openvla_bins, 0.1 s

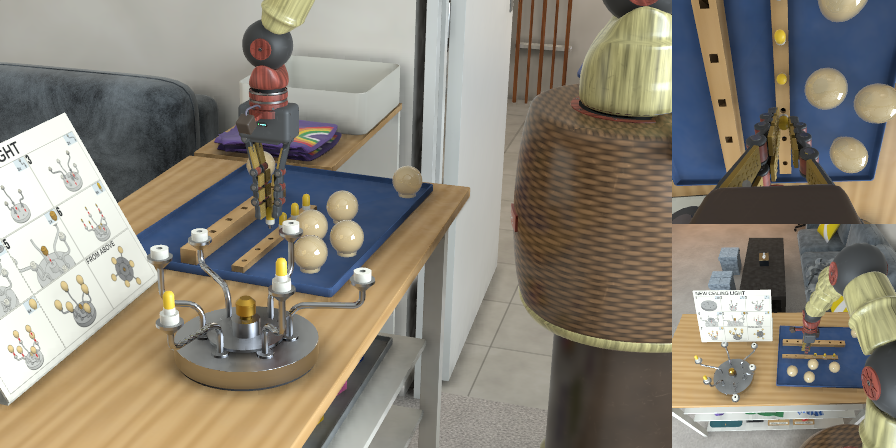R -112 -31 1907, -1 93 36, 93 14 -34, 11. Base. Camera 1602, 0 -93 -36

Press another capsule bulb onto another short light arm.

125 117 112 128 124 128 0 128 128 128
